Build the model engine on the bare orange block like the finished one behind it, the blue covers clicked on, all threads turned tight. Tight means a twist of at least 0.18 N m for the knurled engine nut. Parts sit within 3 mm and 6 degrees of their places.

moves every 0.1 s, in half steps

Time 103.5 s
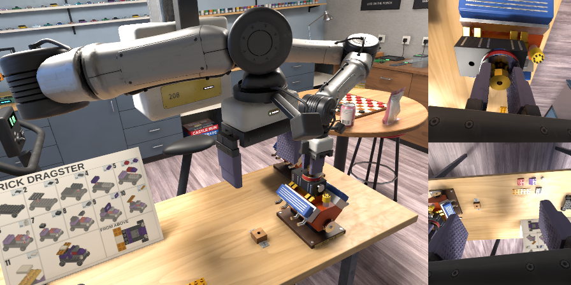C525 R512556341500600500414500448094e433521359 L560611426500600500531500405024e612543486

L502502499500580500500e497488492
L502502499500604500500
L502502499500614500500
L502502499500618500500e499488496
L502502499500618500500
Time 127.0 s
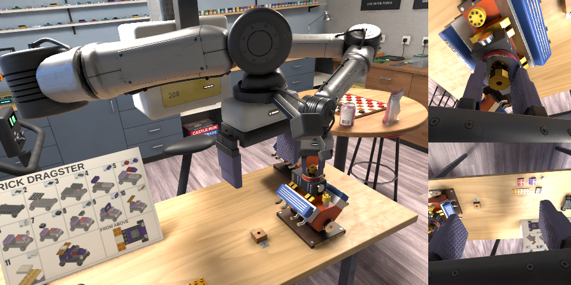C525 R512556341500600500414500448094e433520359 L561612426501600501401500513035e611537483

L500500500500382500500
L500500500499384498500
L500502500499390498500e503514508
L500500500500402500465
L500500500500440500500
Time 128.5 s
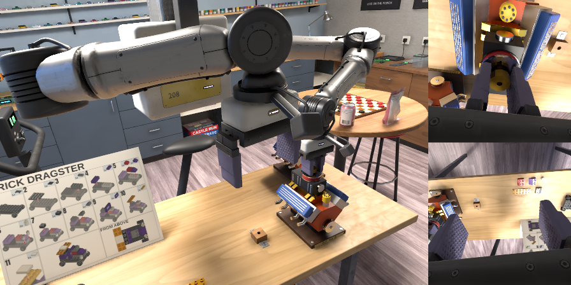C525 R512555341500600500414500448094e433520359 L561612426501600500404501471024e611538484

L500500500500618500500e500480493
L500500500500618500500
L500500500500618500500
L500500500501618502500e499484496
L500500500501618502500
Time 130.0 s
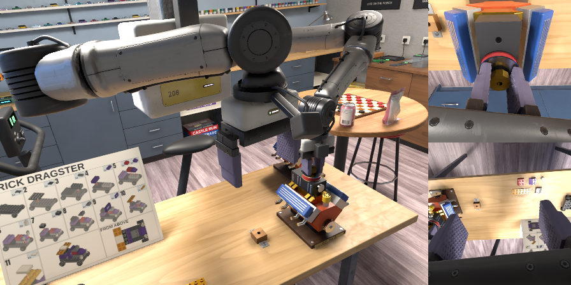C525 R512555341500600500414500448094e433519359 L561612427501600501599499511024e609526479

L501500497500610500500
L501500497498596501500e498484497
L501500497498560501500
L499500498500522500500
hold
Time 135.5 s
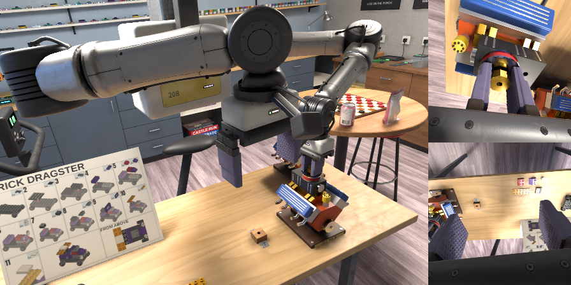C525 R512555341500600500414500448094e433520359 L560612426500600500457500590023e611533482

L502498499500604500500e497488495
Re500500500 L502498499500594500500
L502498499500580500500
L502498499500566500500
L502498499500558500500
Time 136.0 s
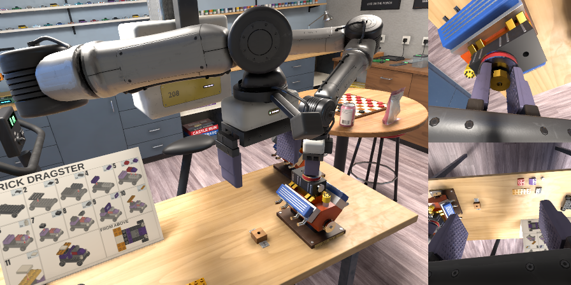C525 R512556341500600500414500448094e433520359 L560612427500600500537500593023e610530480

L502498499500556500500
L502498499500558500500
L502498499500558500500
L502498499500556500500
L502498499500558500500
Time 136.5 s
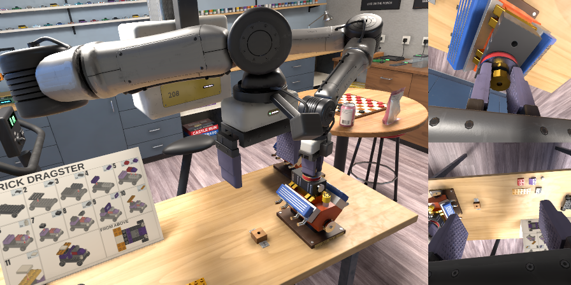C525 R512556341500600500414500448094e433520359 L560612427500600500579500562023e610529480

L502498499500560500500e494490492
L500500500500484500500
hold
L500500500500482500500
hold
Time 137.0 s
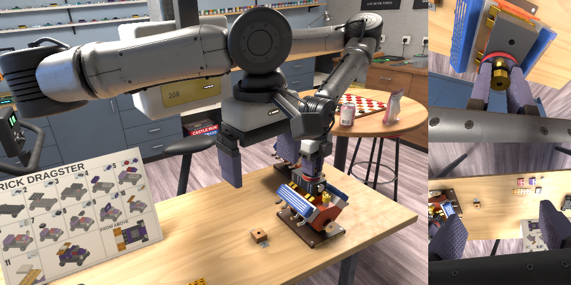C525 R512556341500600500414500448094e433520359 L561612427500600500582500558023e610528480

hold
L500500500500522500500
L500500500500542500500
L500500500500534500500
hold
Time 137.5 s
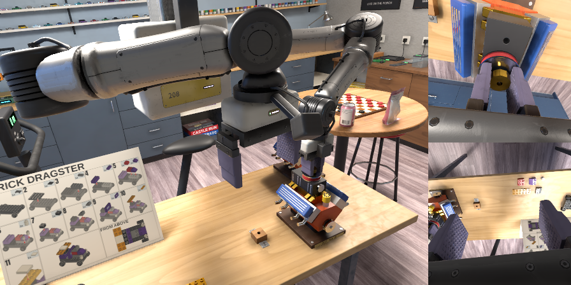C525 R512556341500600500414500448094e433520359 L561612427500600500591500542023e610528480

hold
L500500500500504500512
hold
hold
hold
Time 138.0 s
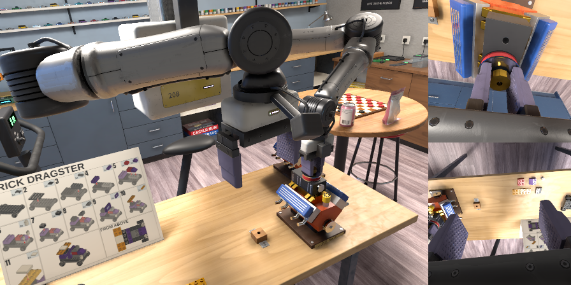C525 R512556341500600500414500448094e433520359 L561612427500600500591500541027e610528480

hold
hold
hold
hold
L500486500
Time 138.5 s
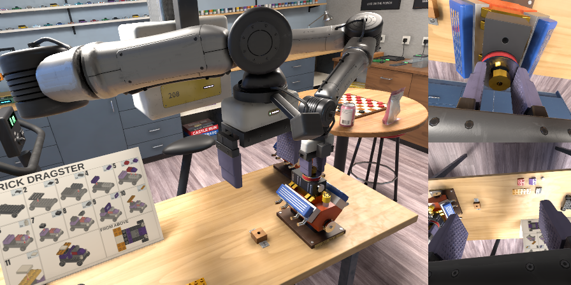C525 R512556341500600500414500448094e433520359 L561612427500600500591500540035e610528480

L500468500
L500442500
L500422500500500500540
L500416500500500500540e499450520
L500424500500500500540
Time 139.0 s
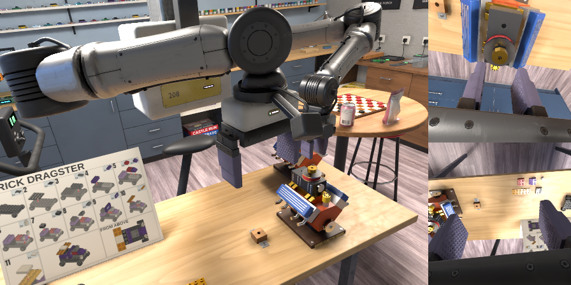C525 R512556341500600500414500448094e433520359 L560596427500600500592500540037e610519484

L500444500500500500540
L500466500501500502540
L500484500501500502539
hold
hold
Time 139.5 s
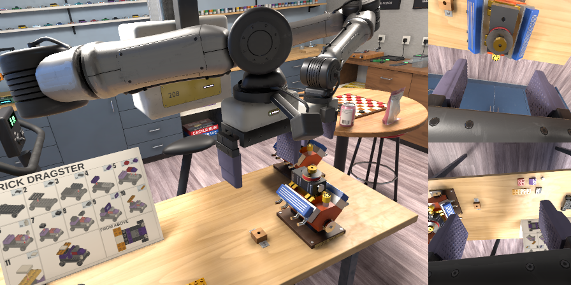C525 R512556341500600500414500448094e433520359 L561587427500600500592500540082e610515487

hold
L500500500
hold
hold
hold
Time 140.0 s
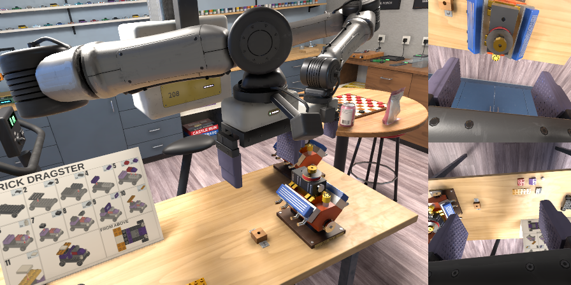C525 R512556341500600500414500448094e433520359 L561588427500600500592500540094e610515487

hold
hold
hold
hold
hold
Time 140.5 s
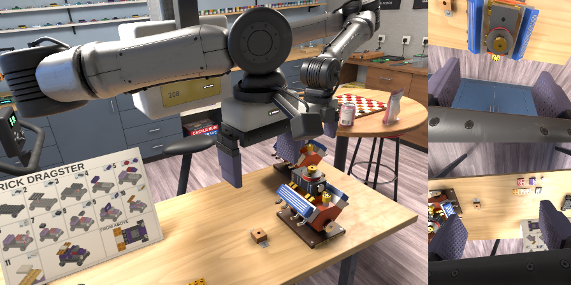C525 R512556341500600500414500448094e433520359 L561588427500600500592500540094e610515487

hold
hold
hold
hold
hold
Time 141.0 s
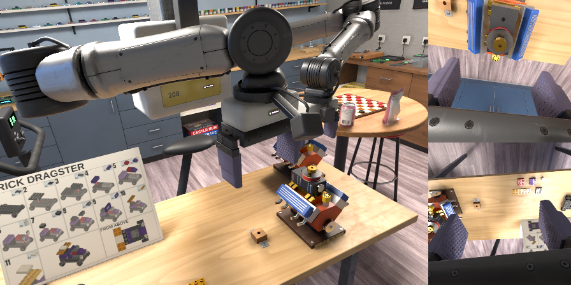C525 R512556341500600500414500448094e433520359 L561588427500600500592500540094e610515487

hold
hold
hold
hold
hold
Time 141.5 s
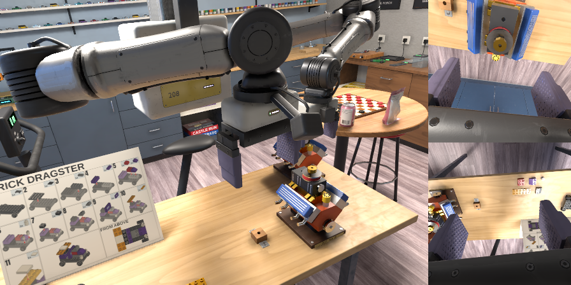C525 R512556341500600500414500448094e433520359 L561588427500600500592500540094e610515487

hold
hold
hold
hold
hold
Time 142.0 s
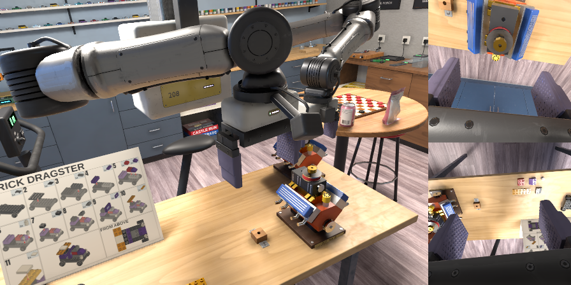C525 R512556341500600500414500448094e433520359 L561588427500600500592500540094e610515487

hold
hold
hold
hold
hold
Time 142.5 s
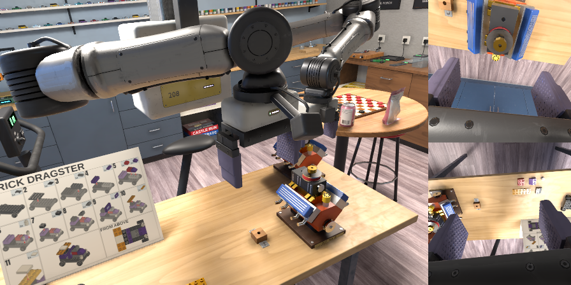C525 R512556341500600500414500448094e433520359 L561588427500600500592500540094e610515487

hold
hold
hold
hold
hold
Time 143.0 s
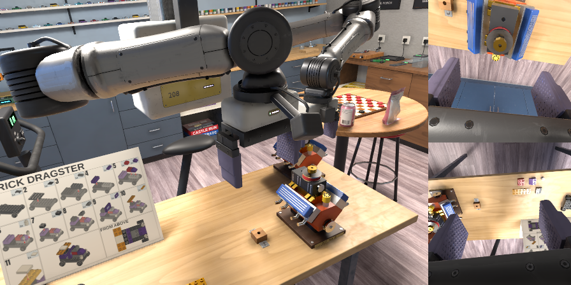C525 R512556341500600500414500448094e433520359 L561588427500600500592500540094e610515487

hold
hold
hold
hold
hold
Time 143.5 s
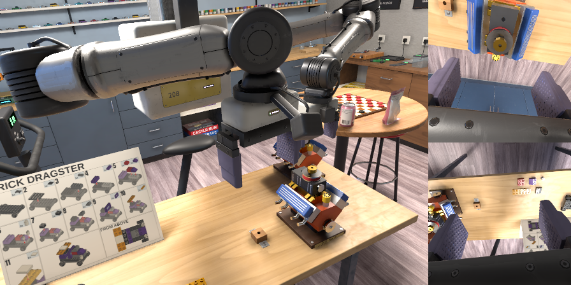C525 R512556341500600500414500448094e433520359 L561588427500600500592500540094e610515487

done
